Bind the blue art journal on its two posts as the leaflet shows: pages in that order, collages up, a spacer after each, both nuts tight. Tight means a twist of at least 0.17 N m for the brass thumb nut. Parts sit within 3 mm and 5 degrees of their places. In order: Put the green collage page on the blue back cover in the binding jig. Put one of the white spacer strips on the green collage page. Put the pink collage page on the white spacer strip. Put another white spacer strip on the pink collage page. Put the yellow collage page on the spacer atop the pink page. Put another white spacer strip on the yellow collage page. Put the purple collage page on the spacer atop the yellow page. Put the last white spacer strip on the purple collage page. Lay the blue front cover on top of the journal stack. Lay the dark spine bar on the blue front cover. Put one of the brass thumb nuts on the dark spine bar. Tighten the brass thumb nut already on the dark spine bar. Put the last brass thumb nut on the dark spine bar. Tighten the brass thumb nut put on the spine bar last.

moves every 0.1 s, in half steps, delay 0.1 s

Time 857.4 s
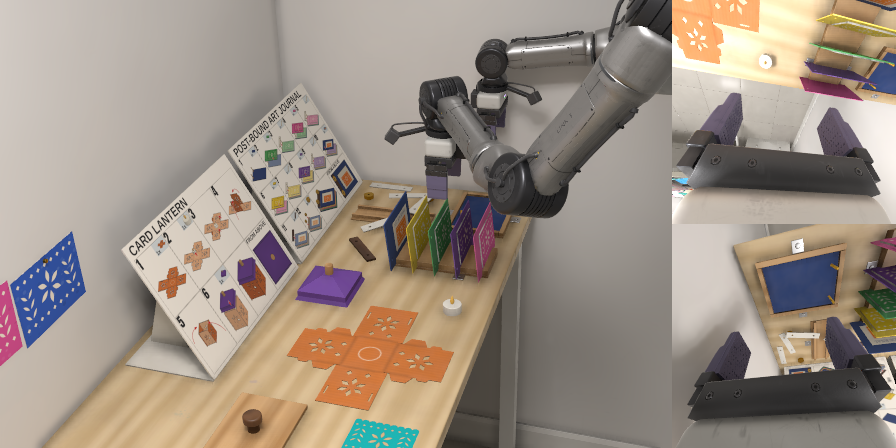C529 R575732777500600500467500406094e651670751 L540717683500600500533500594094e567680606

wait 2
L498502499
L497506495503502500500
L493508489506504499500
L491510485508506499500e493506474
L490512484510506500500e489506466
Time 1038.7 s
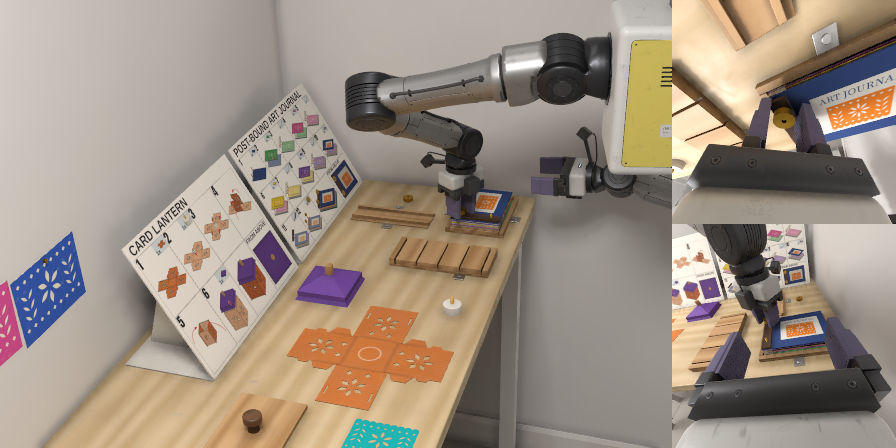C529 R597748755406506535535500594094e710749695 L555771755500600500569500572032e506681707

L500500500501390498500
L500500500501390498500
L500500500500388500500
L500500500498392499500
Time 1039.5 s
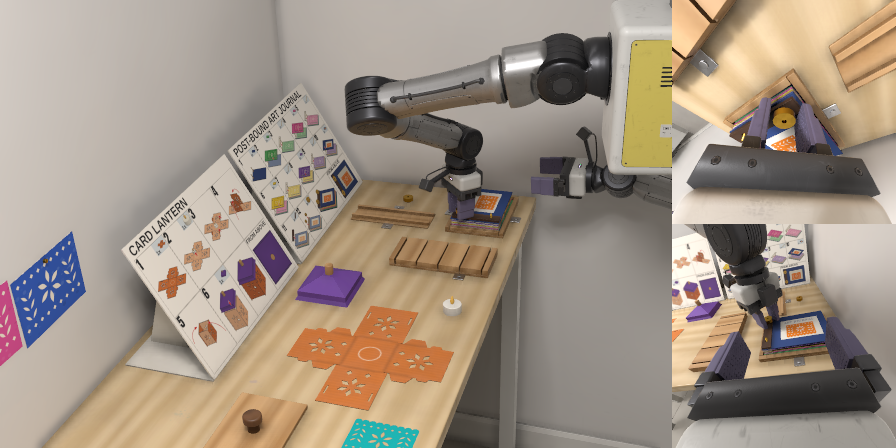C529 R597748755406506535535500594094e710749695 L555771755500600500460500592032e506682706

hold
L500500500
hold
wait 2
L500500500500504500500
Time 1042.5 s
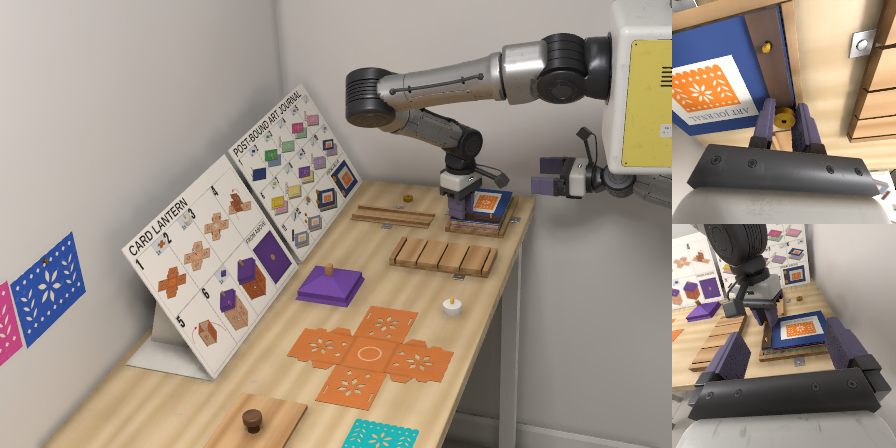C529 R597748755406506535535500594094e710749696 L555771755500600500420500439024e506679709

L500500500500608500500
L500500500500604500500
L500500500500572500500
L500500500500530500500
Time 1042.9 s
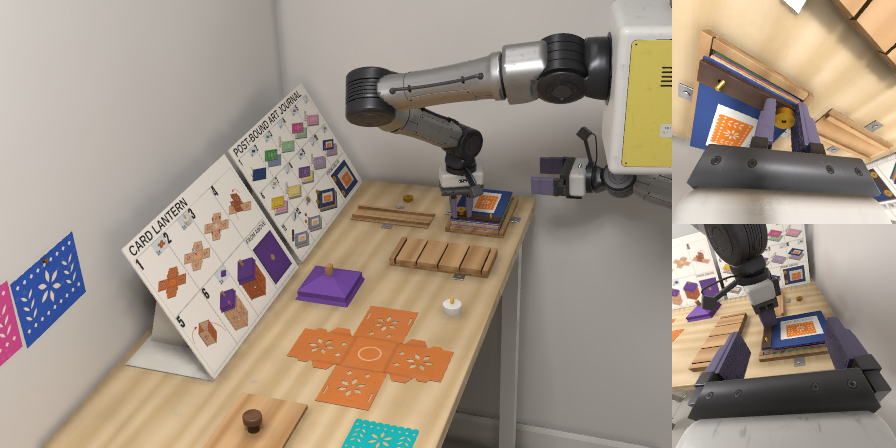C529 R597748755406506535535500594094e710749696 L555771755500600500401500511022e506679709

hold
hold
L500500500500534500500
L500500500500560500500
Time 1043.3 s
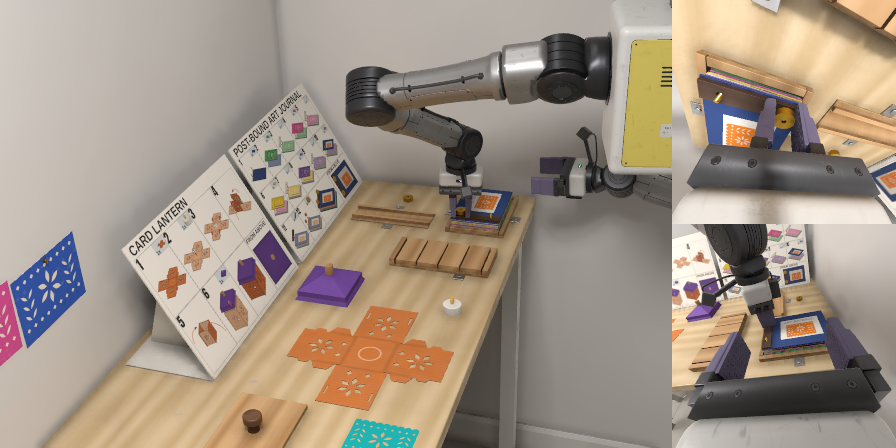C529 R597748755406506535535500594094e710749696 L555771755500600500402500520022e506679709

L500500500500544500500
L500500500500518500500
hold
hold
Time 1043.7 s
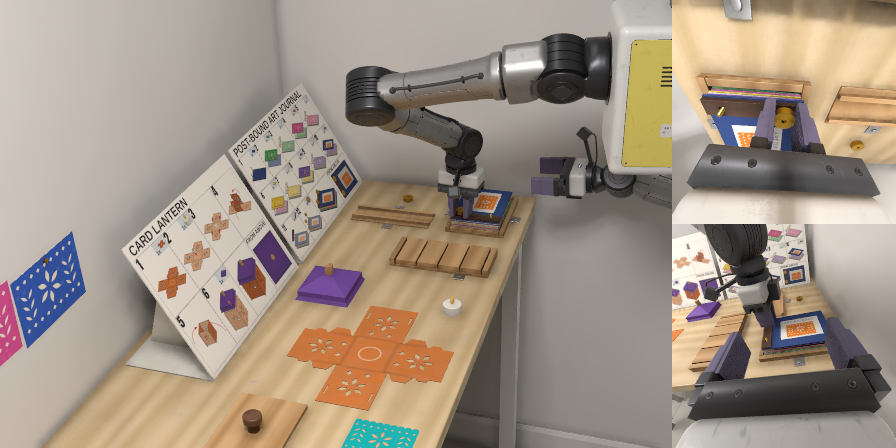C529 R597748755406506535535500594094e710749696 L555771755500600500410500544022e506678709

L500500500500502500518
hold
hold
hold
hold
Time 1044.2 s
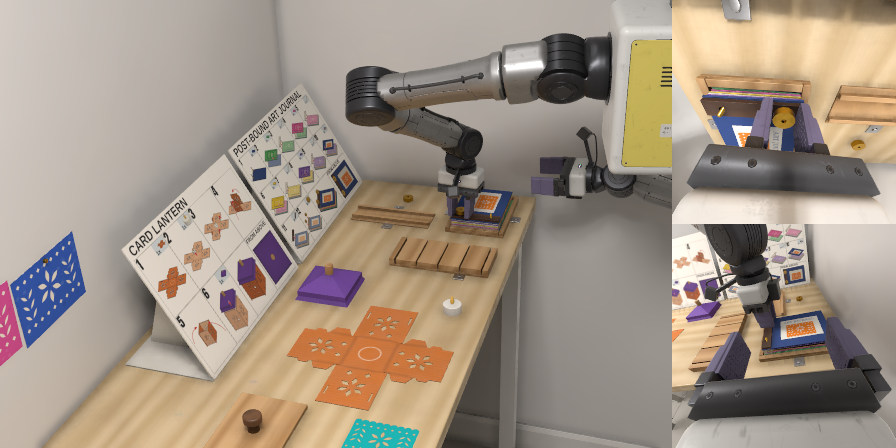C529 R597748755406506535535500594094e710749696 L555771755500600500410500544037e506678709

hold
L500496500
L500476500
L497458503500496500500
